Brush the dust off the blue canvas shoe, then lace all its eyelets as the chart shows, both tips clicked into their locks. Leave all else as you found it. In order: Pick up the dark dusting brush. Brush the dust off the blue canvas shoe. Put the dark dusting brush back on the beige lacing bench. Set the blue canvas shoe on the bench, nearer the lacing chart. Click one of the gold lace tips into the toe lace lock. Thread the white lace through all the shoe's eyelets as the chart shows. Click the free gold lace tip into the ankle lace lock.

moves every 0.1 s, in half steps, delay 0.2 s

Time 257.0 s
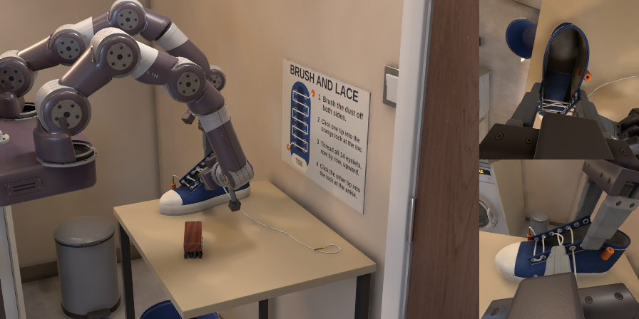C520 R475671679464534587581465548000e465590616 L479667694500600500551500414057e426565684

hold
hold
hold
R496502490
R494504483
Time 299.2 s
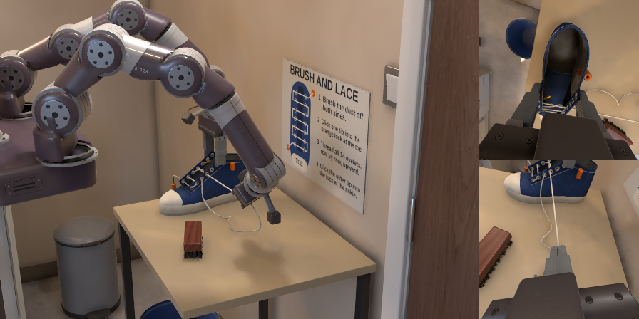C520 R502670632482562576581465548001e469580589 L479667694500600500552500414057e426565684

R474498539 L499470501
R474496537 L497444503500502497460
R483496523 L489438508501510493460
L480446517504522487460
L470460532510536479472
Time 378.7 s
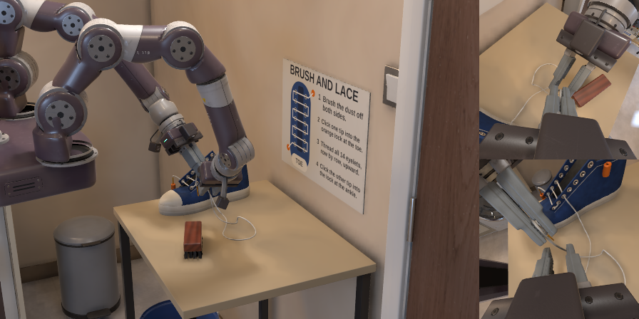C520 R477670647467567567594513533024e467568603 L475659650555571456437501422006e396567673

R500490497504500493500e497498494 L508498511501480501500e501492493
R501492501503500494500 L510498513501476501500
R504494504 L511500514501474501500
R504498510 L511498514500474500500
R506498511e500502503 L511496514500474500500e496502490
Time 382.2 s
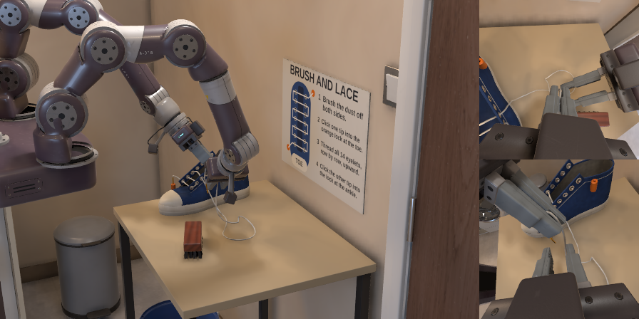C520 R482667652472566569594506533024e468568605 L480660659564573476494474404006e402561672

L489498506463484520500
R497498503 L489500506464484521500
R494498506 L487500507464484521500
R493498507 L487500507464484524500
R493498507 L487498507464484524500
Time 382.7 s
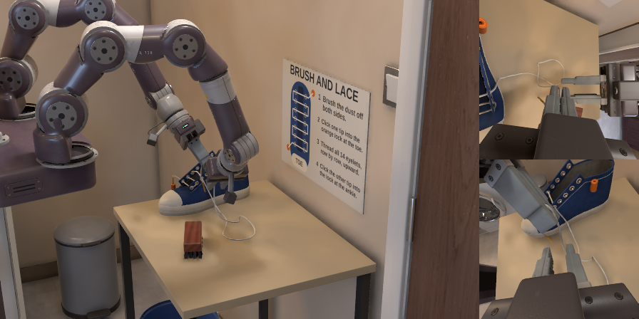C520 R482667652472566569594506533024e468567605 L478660660556573460516443419006e409558679

R493498507 L490498507467484524500
R493498507 L489500506469486522500
R493498507 L491500503480492514500
R493498507
hold
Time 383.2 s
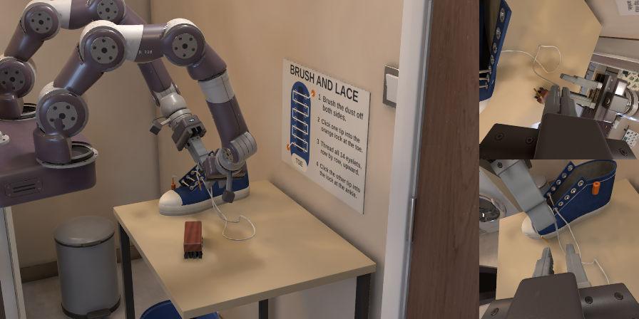C520 R481667654472566569594506533024e467567606 L475660662547569445541428444006e414560686

L497498500500500500500
hold
hold
hold
hold
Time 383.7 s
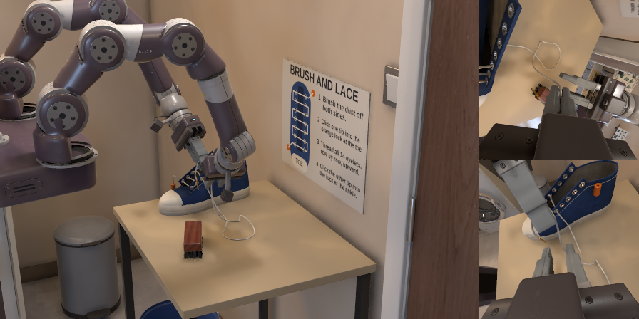C520 R481667654472566569594506533024e467567607 L475660662546569444543427447006e414560686

hold
hold
hold
hold
hold
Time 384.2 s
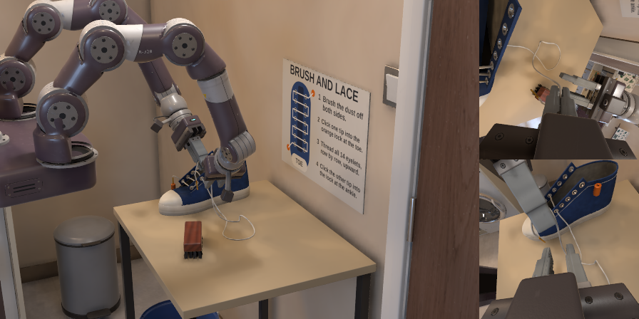C520 R481667654472566569594506533024e467567607 L475660662546569444543427447006e414560686

hold
hold
hold
hold
hold
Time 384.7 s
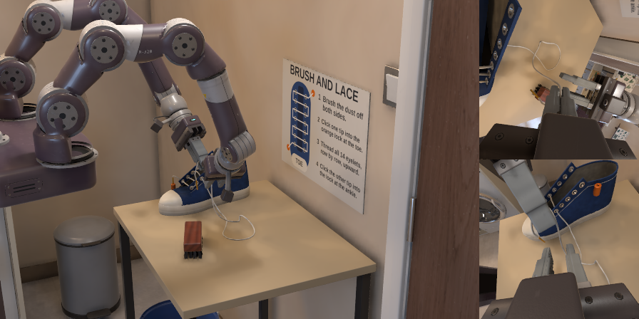C520 R481667654472566569594506533024e467567607 L475660662546569444543427447006e414560686

hold
hold
L497496500
hold
hold
hold
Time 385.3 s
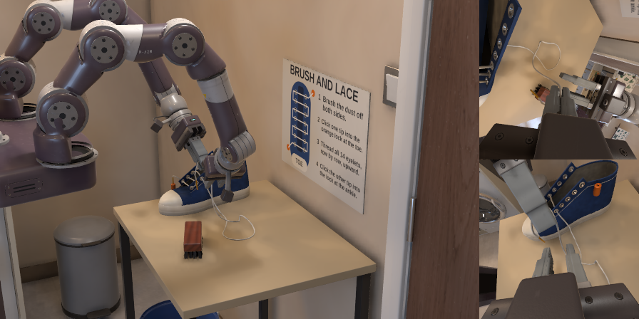C520 R481667654472566569594506533024e467567607 L475660662546569444543427447006e414560686

hold
L500496503510486501500
L503496509523474503500
L503494509527470502500
L503494509525468500500
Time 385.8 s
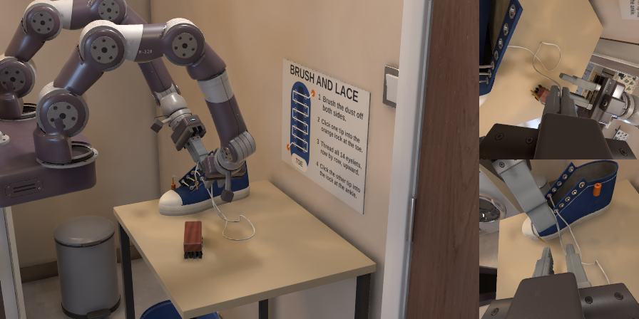C520 R481667655472566569594506533024e467567607 L475660662548570448546429447006e413559685

R494496503 L503494509525466497500
R493494507499500499500 L503494509527466496500
R491492508497500497500 L501494510525466495500
R490492507 L501494510524468493500
R490492507499500499500 L500496508523468492500e414580472
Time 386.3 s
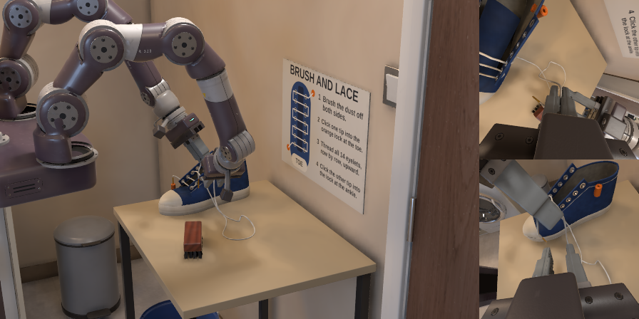C520 R480667655472566569594506533024e466567607 L477659665559578482561441447006e404555673

R493492507497500497500 L496494507523468489500e461540471
L507490513520470483500
L520484509516478479500
hold
hold
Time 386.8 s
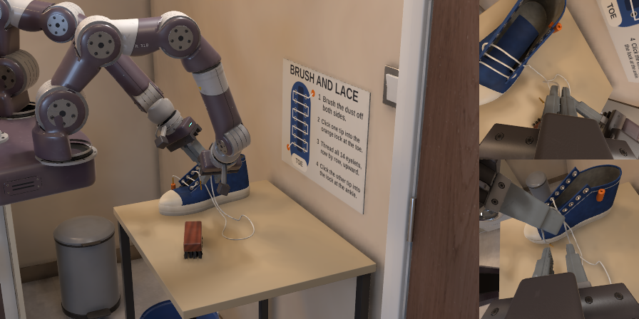C520 R479665657473568568594505533024e465564609 L476659667562578509572449453006e390567667

R496498501 L496498501
hold
hold
hold
hold
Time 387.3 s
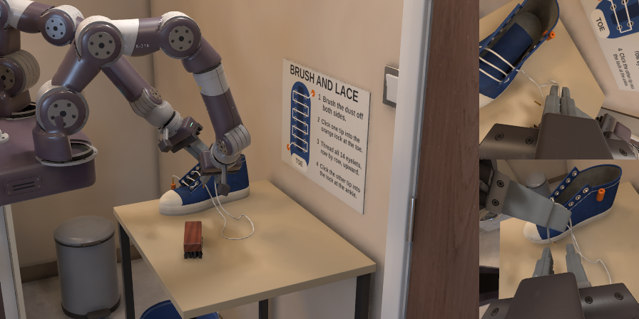C520 R479666657473568568594505533024e465564609 L478658667566574514570446454006e390568666

hold
L499500499
hold
hold
hold
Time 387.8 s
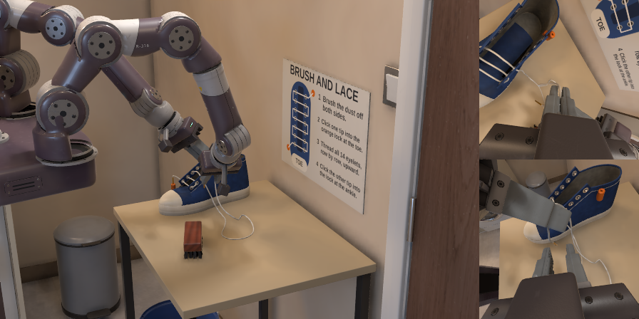C520 R479666657473568568594505533024e465564609 L478658667566574514570446454006e390568666

hold
hold
hold
hold
R493500507500500503500
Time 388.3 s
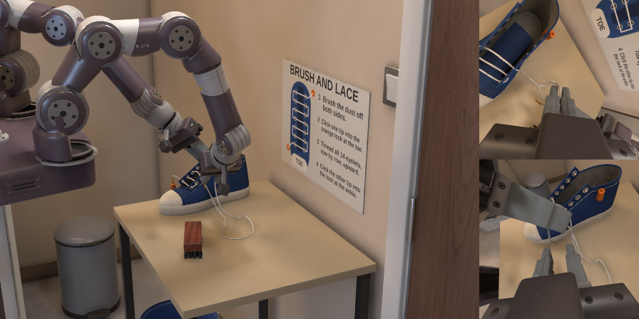C520 R479666657473568568594505533024e465564609 L478658667566574514570446454006e390568666

R487502515503502506500
R486502520503502506500
R487500518
R487500515501500501500
R487500515
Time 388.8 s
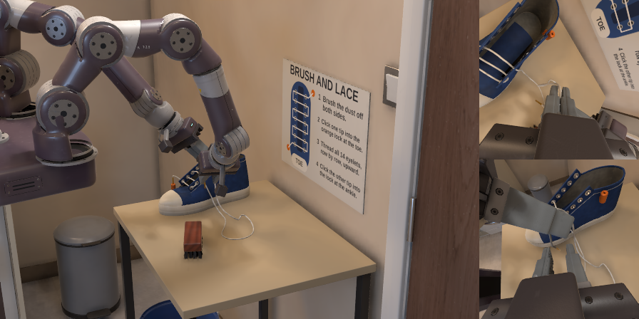C520 R477666659471567569594507532024e465565610 L478658667566574514570446454006e390568666

R489502514
R490502513
R493500510
hold
hold
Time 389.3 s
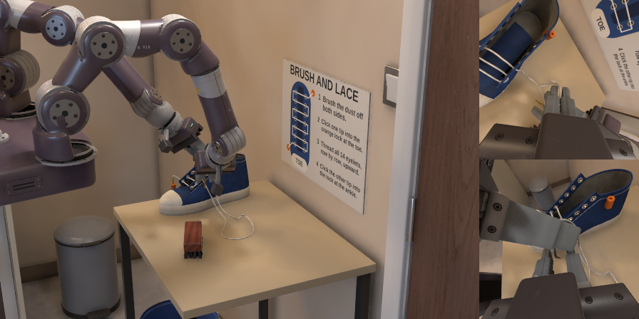C520 R474667663471566569594508532024e464566613 L478658667566574514570446454006e390568666

R499498499500500500487
hold
hold
hold
R497498500500500500489
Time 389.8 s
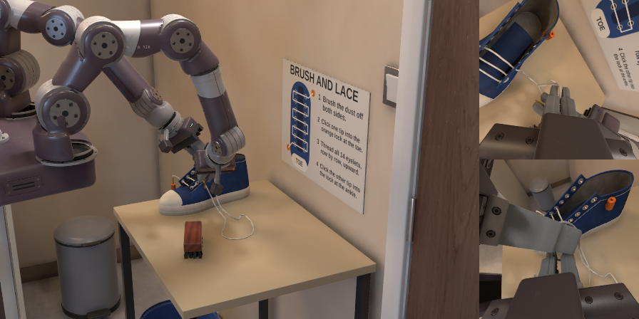C520 R474667664471566569594508532011e464566613 L478658667566574514570446454006e390568666

hold
hold
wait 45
L497498500500500500507
hold
hold
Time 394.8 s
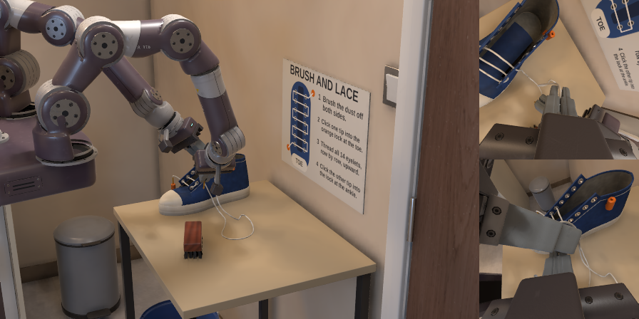C520 R474667664471566569594508532002e464566613 L478658667566574514570446454006e390568666

L489488500
L475472497
L466462494
R497496500499500499500 L465462495499500501513
R506488486490500493500 L469472511500518511500
